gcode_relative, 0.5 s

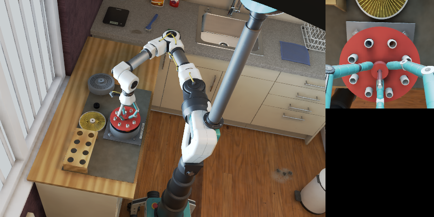R 327 -308 123, 0 0 -100, -62 -79 0, 30, tips 0 -21 198, 18 11 199, -18 12 199. Base. Camera 387 828 1610, -14 -62 -77, -99 5 14

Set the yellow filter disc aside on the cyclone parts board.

G91 G1 X0.0 Y0.0 Z0.0 A0.0 B0.0 C0.0 S45.2
M100 (thumb) 0.0 -7.9 1.7
M100 (index) 7.7 3.8 1.2
M100 (middle) -7.1 3.1 1.2
